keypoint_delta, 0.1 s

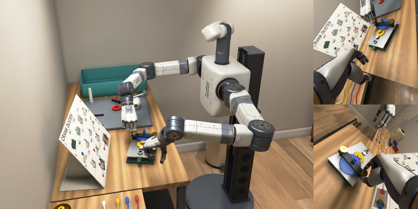R -140 839 1347, 0 100 0, 21 0 -98, 11, tips 15 28 124, 15 65 126, 7 44 67, -10 40 60, -21 39 54. L -20 794 1058, 0 100 0, 78 0 -63, 40, tips 15 -20 124, 23 -75 125, 6 -75 125, -10 -41 65, -22 -39 59. Base. Camera 926, -1 45 89, 100 2 0

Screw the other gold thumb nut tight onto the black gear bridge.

R499500501510500489491500510t501508498i501489497m500500498r500501499l500501498 L500500500503499497496499503t500500500i500500500m500500500r500500500l500500499 B500500500
